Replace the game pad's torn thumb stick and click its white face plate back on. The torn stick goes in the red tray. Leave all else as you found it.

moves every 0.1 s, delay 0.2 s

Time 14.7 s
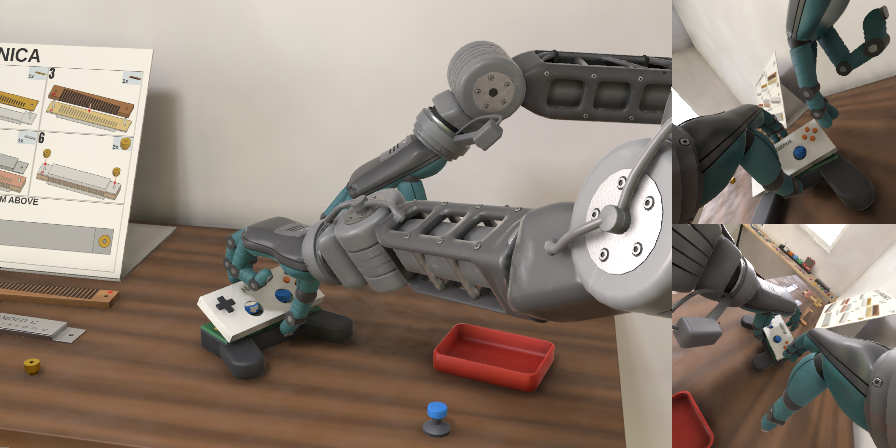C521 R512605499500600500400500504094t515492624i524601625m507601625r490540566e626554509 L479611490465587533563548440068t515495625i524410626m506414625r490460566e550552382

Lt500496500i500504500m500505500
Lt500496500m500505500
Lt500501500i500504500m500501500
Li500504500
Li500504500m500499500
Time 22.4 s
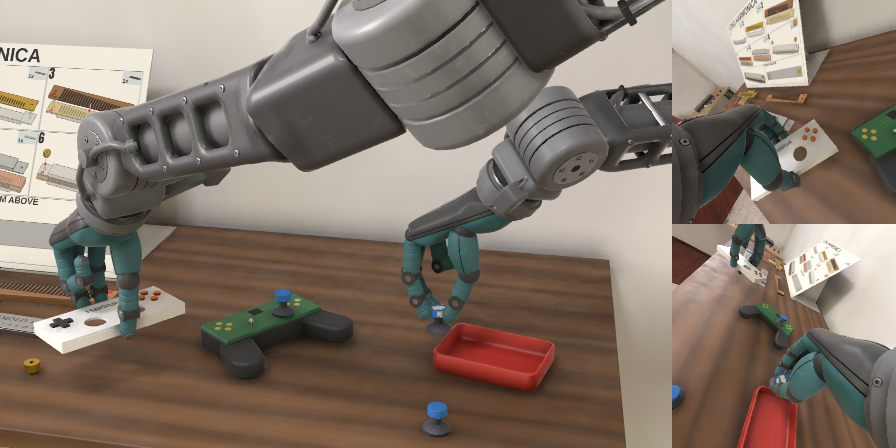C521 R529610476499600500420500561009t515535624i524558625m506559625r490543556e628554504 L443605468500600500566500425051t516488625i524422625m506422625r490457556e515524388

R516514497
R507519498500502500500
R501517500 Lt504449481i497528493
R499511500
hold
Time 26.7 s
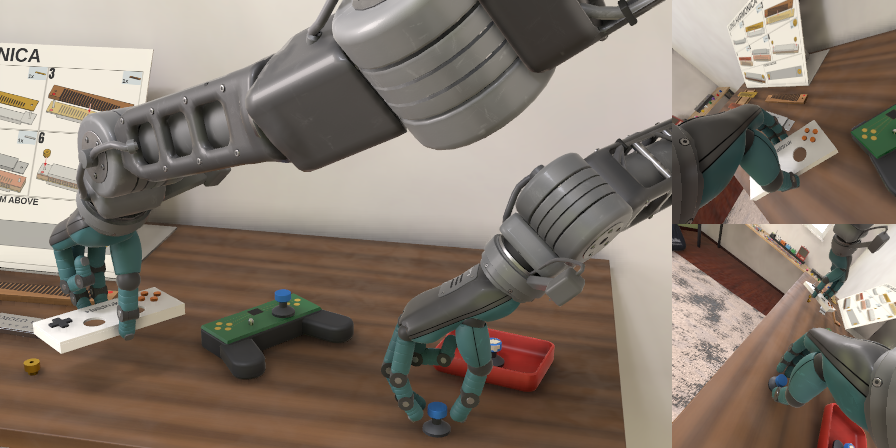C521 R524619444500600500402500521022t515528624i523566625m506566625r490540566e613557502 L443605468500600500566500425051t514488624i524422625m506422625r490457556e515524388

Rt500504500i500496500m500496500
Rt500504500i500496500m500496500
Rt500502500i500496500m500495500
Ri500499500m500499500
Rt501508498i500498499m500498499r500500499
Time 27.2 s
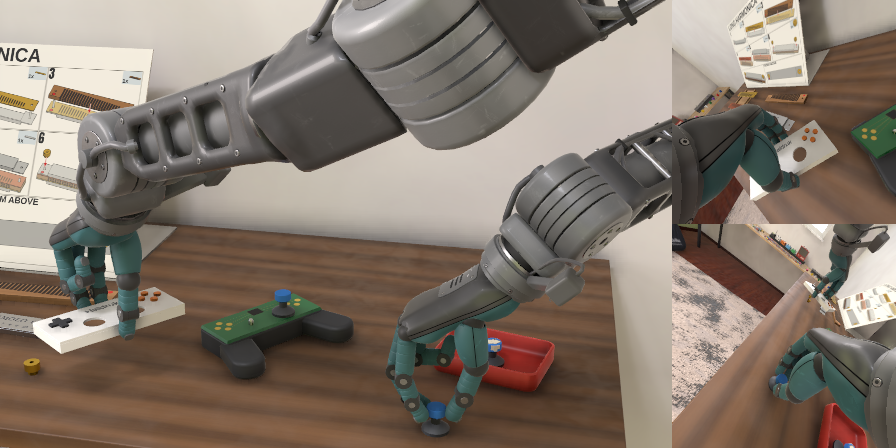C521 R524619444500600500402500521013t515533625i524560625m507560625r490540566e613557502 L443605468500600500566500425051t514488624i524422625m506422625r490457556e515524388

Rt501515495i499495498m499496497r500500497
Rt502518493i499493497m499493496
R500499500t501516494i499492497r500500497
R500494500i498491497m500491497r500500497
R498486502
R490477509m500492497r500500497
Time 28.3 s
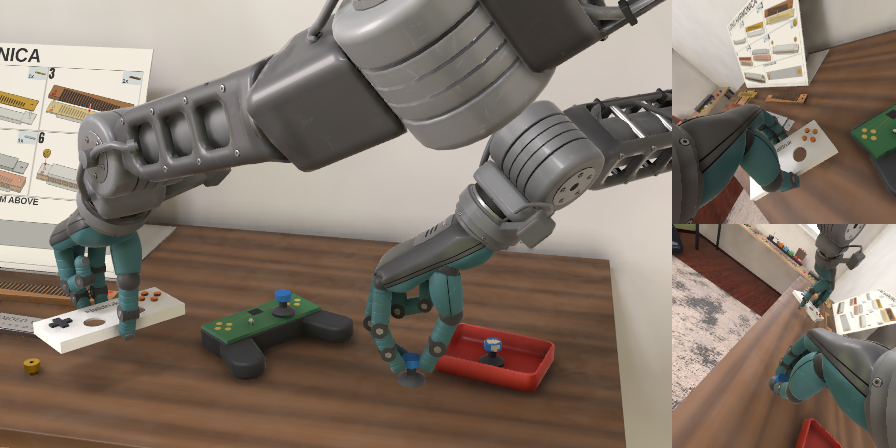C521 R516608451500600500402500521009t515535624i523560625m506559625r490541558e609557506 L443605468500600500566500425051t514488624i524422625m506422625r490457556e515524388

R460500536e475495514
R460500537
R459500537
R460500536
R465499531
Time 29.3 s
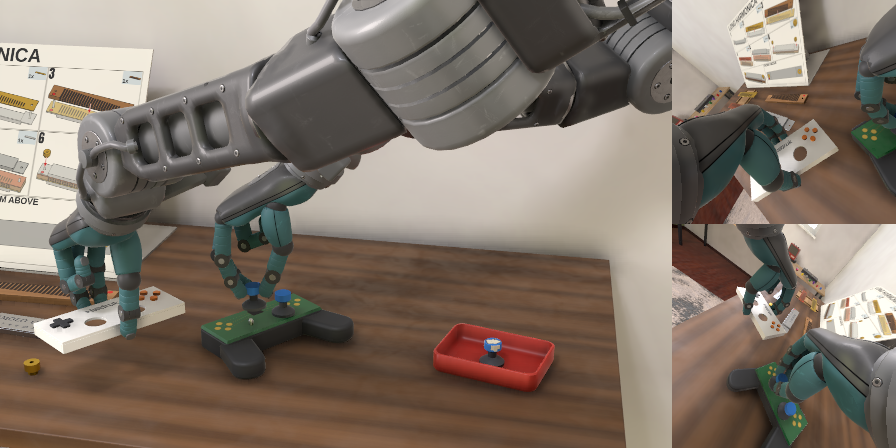C521 R478607486500600500402500522009t515535624i523560625m506559625r490542556e585551517 L442605468500600500566500425051t516488624i523422625m506422625r490457556e515524388

R500505500
Lt504448480
Rt501516494r500501500
hold
hold
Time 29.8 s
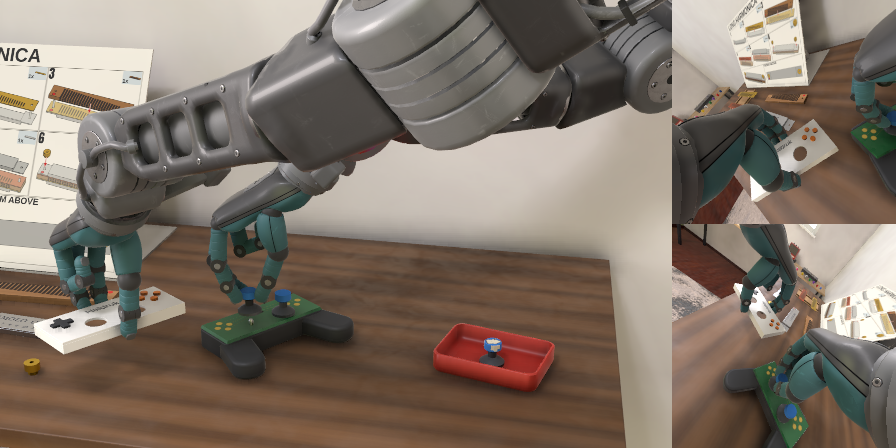C521 R477609486500600500402500522009t515535624i523560625m506559625r490542556e584551517 L443605468500600500566500425051t516488624i523422625m506422625r490457556e515524388

R501501500
R501504499
R501507499
R501508500
R500507500
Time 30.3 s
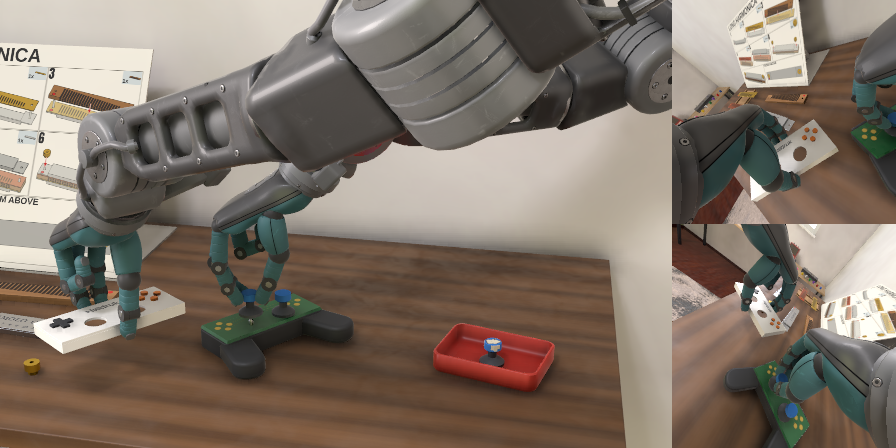C521 R477610486500600500402500522009t515535624i523560625m506559625r490543556e584552517 L443605468500600500566500425051t516488624i523422625m506422625r490457556e515524388

R500505500
hold
R500501500
Rt500515495i499491497
hold
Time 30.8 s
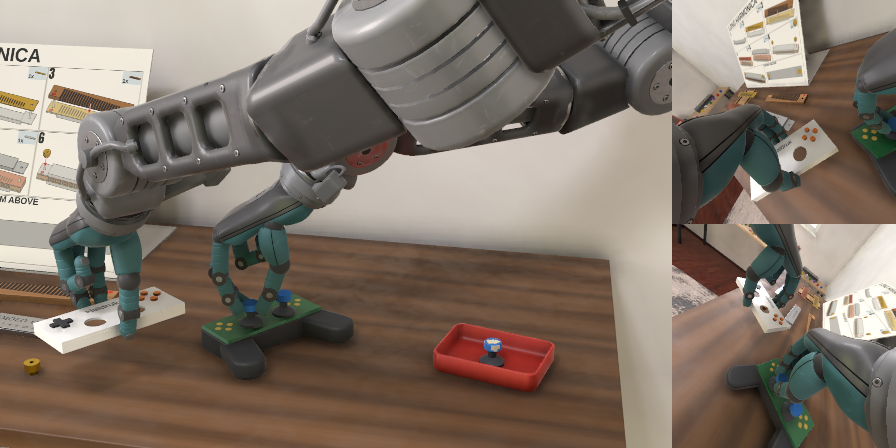C521 R477613486500600500402500522009t515535624i523560625m506559625r490543556e585552516 L443605468500600500566500425051t516488624i523422625m506422625r490457556e515524388

hold
R500500500t501508498i499496499m500496498
R500501500t501500500i500501500m500499500
Rt501498500i500503500m500502500
Rt500496500i500505500m500504500
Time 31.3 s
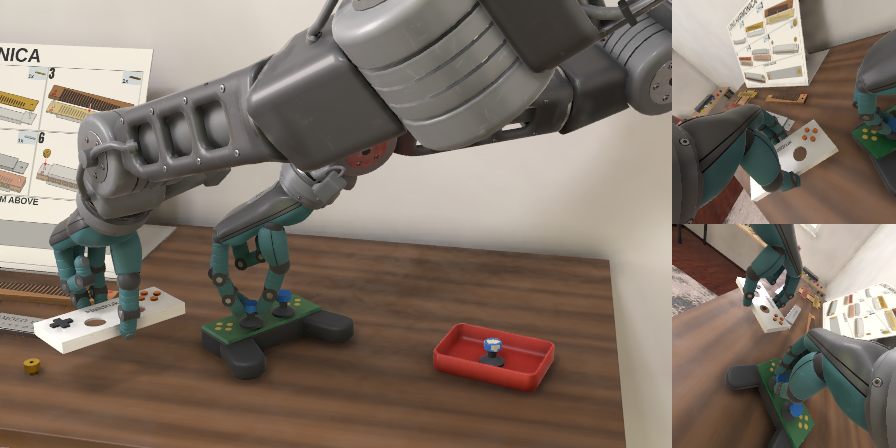C521 R477613486500600500402500522010t515534624i524560625m506559625r490543556e584552516 L443605468500600500566500425051t516488624i523422625m506422625r490457556e515524388

Rt500490500i500511500m500511500r500499502 Lt503448480
Rt500487500i500511500m500514500r500498506
R500497500t500490500m500510500r500497507
R500491500t500495500m500504500r500498506
R499479503t500499500r500499504e498497509
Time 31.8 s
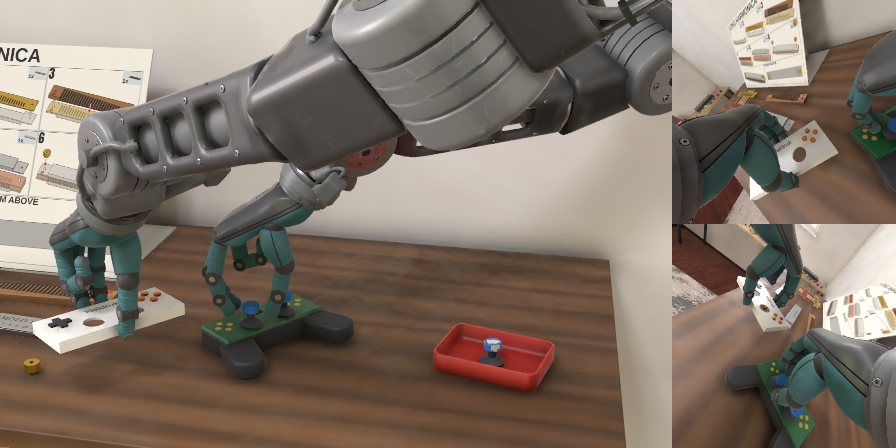C521 R477613486500600500402500522034t515523624i524571625m506572625r490541560e584552516 L443605468500600500566500425051t513488624i523422625m506422625r490457556e515524388

R496468507r500500503 L500499501
R488463518 L502497503
R481464528 L507494505t507448481m499527490
R475473538 L518491512
R472485542 L529489520
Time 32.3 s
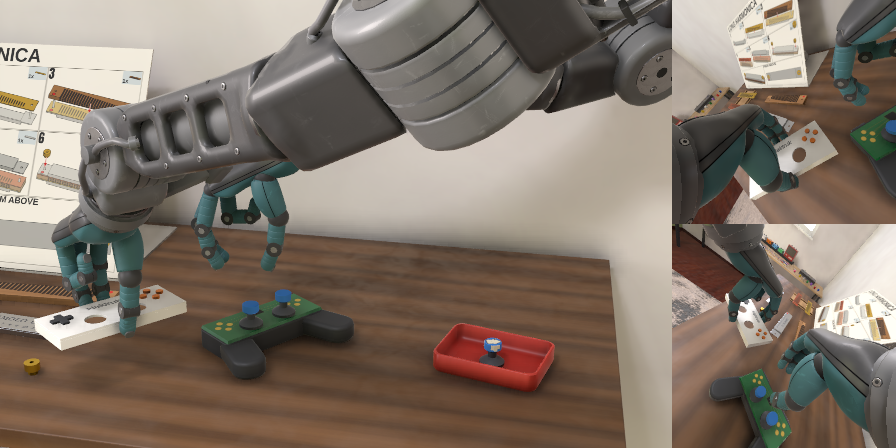C521 R474599491500600500402500522038t515520624i524573625m506574625r490540566e583550520 L443605469500600500566500425051t513488624i524422625m506422625r490457556e515524388

R472494544 L538493526
R472498544 L542497528
R473500542 L544500530
R475500537 L542500530
R481500529 L538500527500500499500
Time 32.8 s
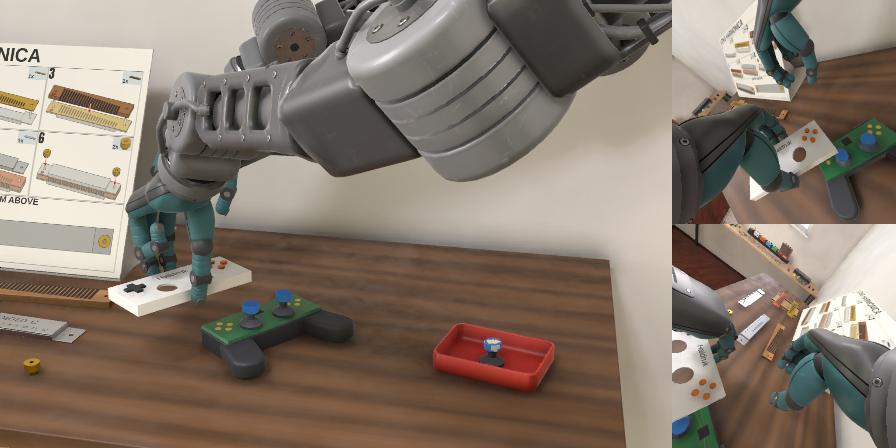C521 R459593514501600500402500522038t515520624i524573625m506574625r490540566e573543527 L461601481500600500566500425051t514488624i523422625m506422625r490457556e517528384

R488500519 L531500522e507505510
R494500509 L521500514e504502507
L511501507e502501504
L505503503
L502505501
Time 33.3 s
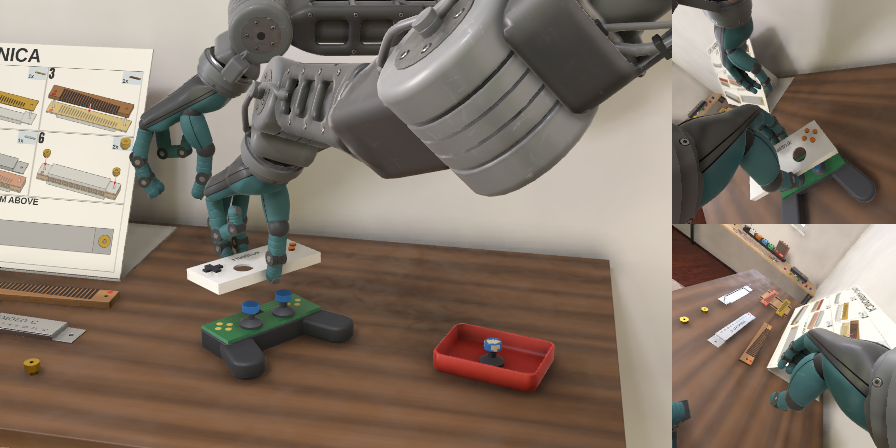C521 R452593525500600500402500522038t515520624i524573625m506574625r490540566e566538529 L477601492500600500566500425051t514488624i523422625m506422625r490457556e521531389

hold
hold
hold
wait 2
L500507499501501501500
L500514498502502501500
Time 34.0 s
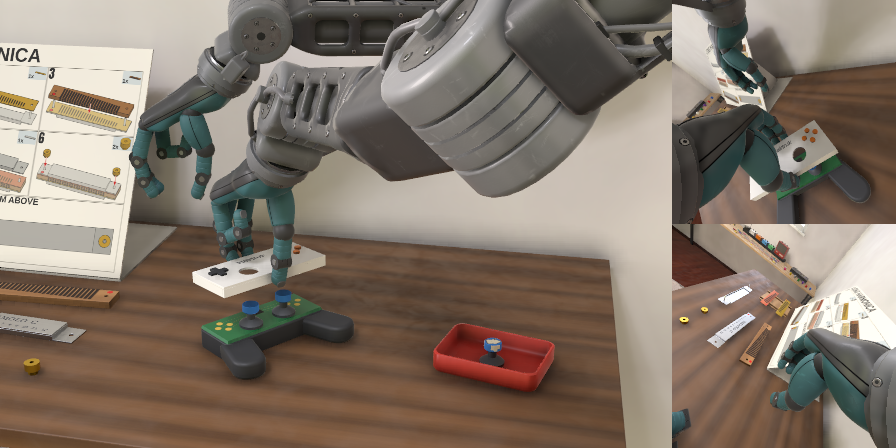C521 R452593525500600500402500522038t515520624i524573625m506574625r490540566e566538529 L478603492500600500566500425051t514488624i523422625m506422625r490457556e522532390

L501520498
L500521500
L500519501501500500500
L500515500t507448481
L500511499
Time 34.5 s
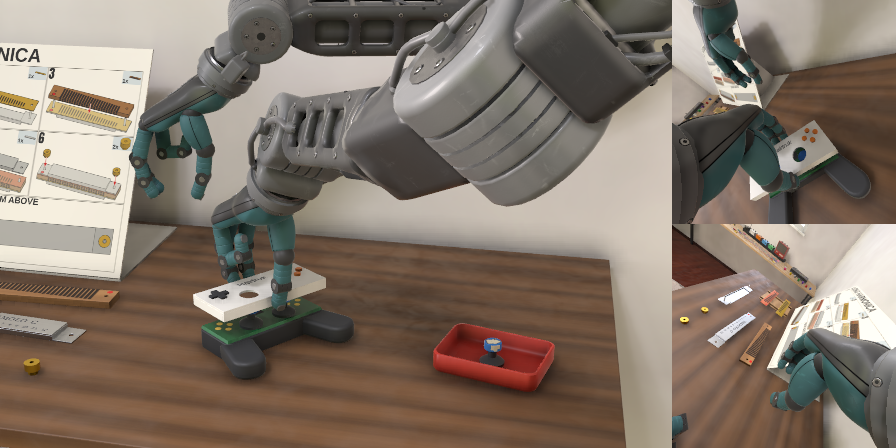C521 R452593525500600500402500522038t515520624i524573625m506574625r490540566e566538529 L478610492500600502564502424051t514488624i523422625m506422625r490457556e524534392

L500506500
L500503500
hold
hold
hold
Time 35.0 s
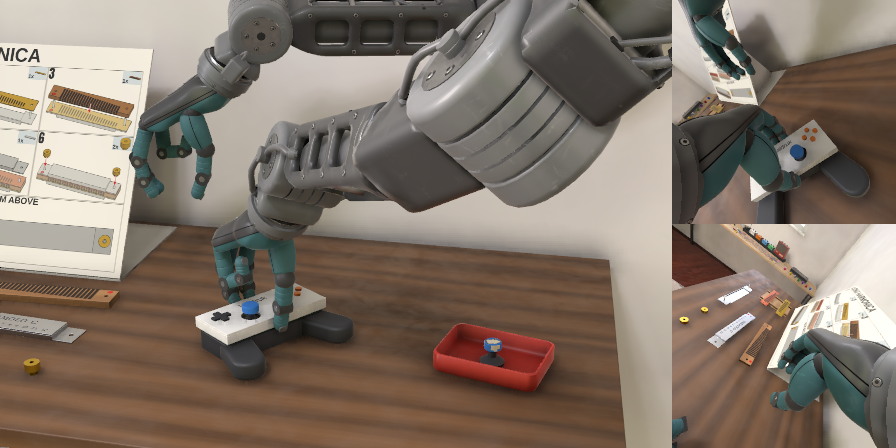C521 R452593525500600500402500522038t515520624i524573625m506574625r490540566e566538529 L478615492500600503565502424051t516488624i523422625m505422625r490457556e526535394

hold
hold
hold
L500499501
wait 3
L500504499
L501508499
L502511498
L502515497t504448480
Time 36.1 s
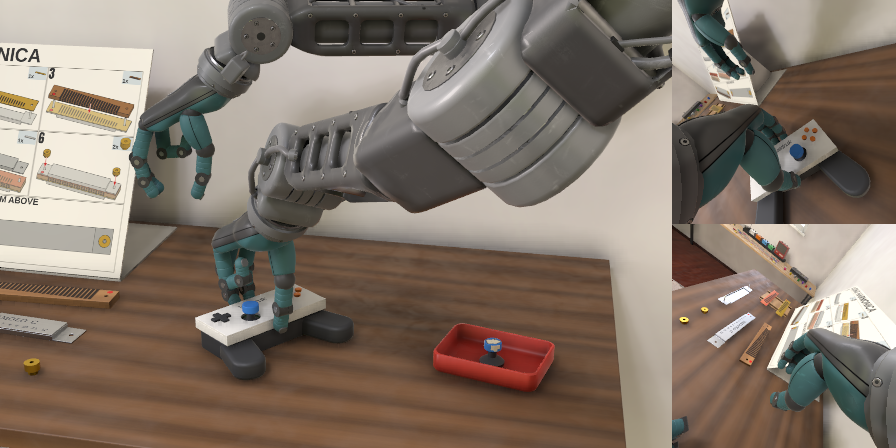C521 R452593525500600500402500522038t515520624i524573625m506574625r490540566e566538529 L478616492500600503564503424051t516488624i523422625m505423625r490457556e526535394

L503519496
L504520495
R501501500 L504519494t505445481m500523493
L504516494
L503510495
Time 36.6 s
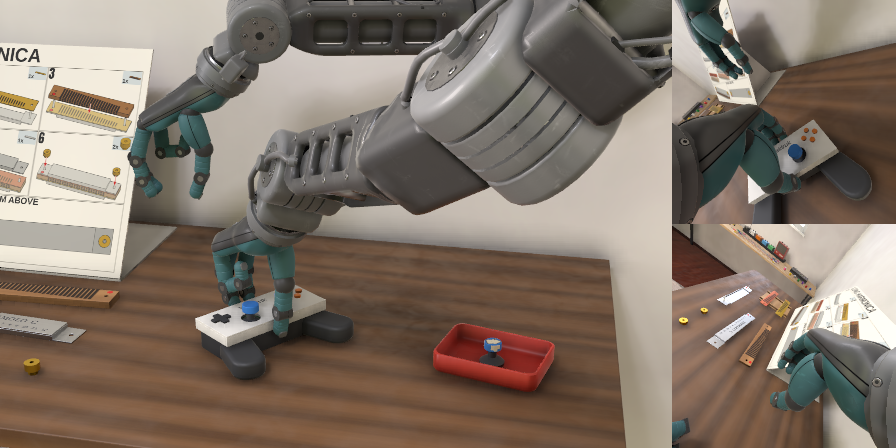C521 R451593525500600500402500522038t515520624i524573625m506574625r490540566e566538529 L477617493499600504564504423051t515491624i523425625m505425623r490457556e527535395

L503504496
L502499497
L501495498
L500495499t505446481m500525491
hold
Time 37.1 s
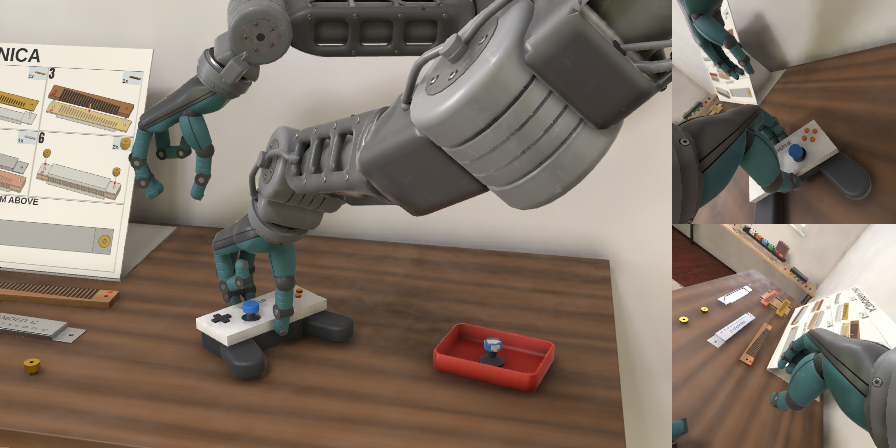C521 R452593525500600500402500522038t515520624i524573625m506574625r490540566e565538529 L478616492500600503565503424051t515490624i523424625m506424625r490457556e527535394

hold
hold
L500501501t503458490i498520496m499519494
L500502501t501485499i499507499m499507499
Lt500501500i500499500m500499500
Lt500503499i500497500m500497500
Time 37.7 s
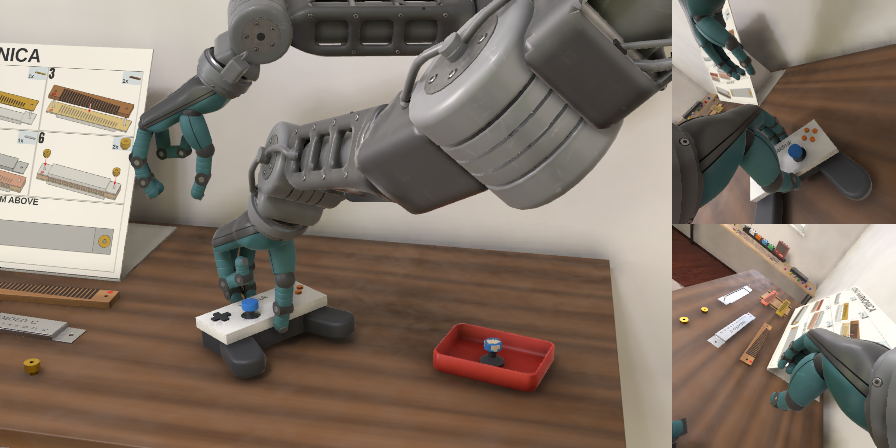C521 R452593525500600500402500522038t515520624i524573625m506574625r490540566e565538529 L478615492500600503565502424051t515490624i524423625m507424625r490457556e527535394

Lt500504499i500495500m501495500
Lt500512499i500483500m500483500r500502504
Lt500512500m500484500r500501505
L500499499t500506501i500490500m499489500r500501505e496497499
L500491499t500500501r500501505
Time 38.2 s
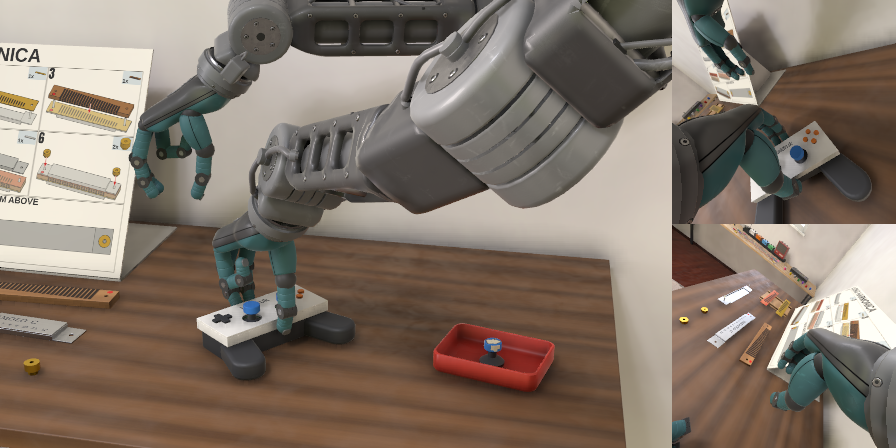C521 R452593525500600500402500522038t515520624i524573625m506574625r490540566e565538529 L478616492500600503564502424066t515497623i524416626m507416625r490457557e527535394

R500500500 L499481499t500497501r500501505
L502468497r500501504
L505458493t500498500
L512455485
L518459479
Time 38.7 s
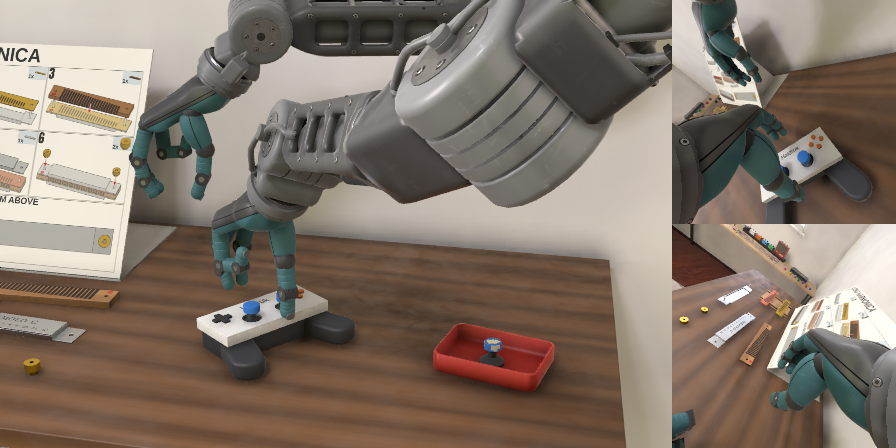C521 R452593525500600500402500522038t515520624i524573625m506574625r490540566e566538529 L478608492500600503565502424081t515502625i524406626m506405625r490459565e524534390

L517470480
L512481486e496496480
L506491493
L502498498
hold
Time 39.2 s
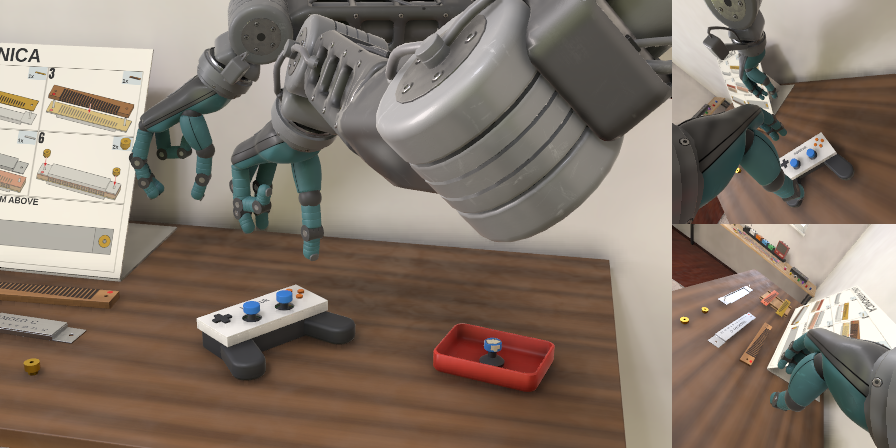C521 R452593525500600500402500522038t515520624i524573625m506574625r490540566e566538529 L485589483499600503565503424080t515501624i524406626m506405625r490460566e520532374

hold
hold
hold
hold
hold
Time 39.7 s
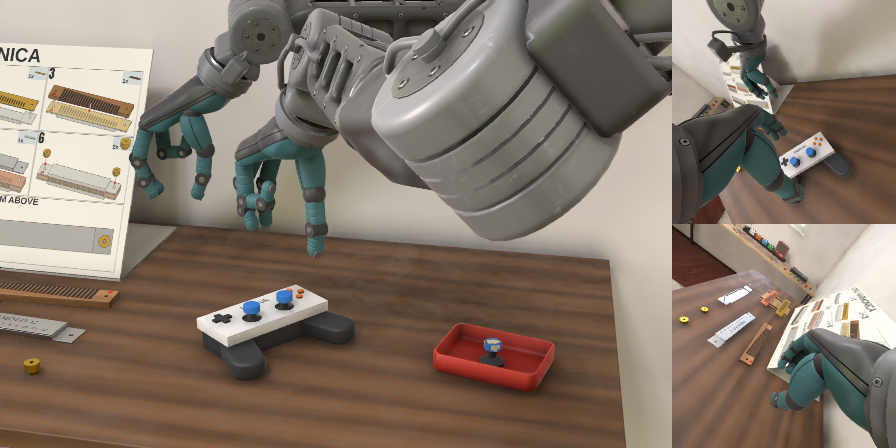C521 R452593525500600500402500522038t515520624i524573625m506574625r490540566e566538529 L486589482500600503565502424080t515501624i524406626m506405625r490460566e520532373

hold
hold
hold
hold
hold
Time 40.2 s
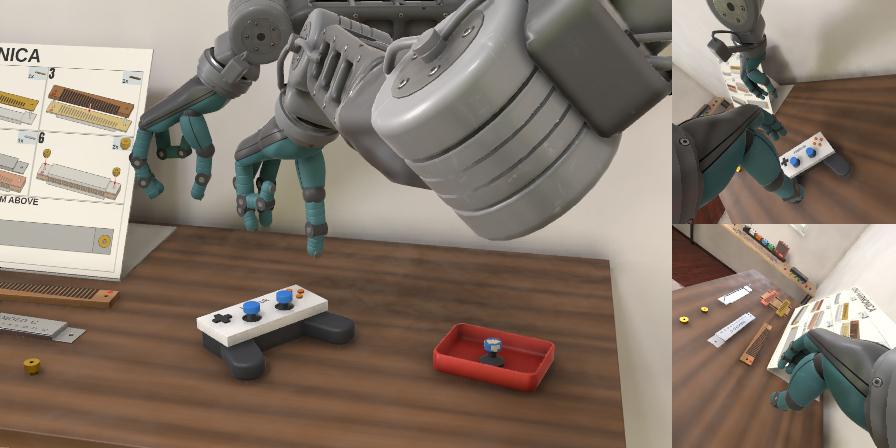C521 R452593525500600500402500522038t515520624i524573625m506574625r490540566e566538529 L486589482500600503565502424080t515501624i524406626m506405625r490460566e520532373

done
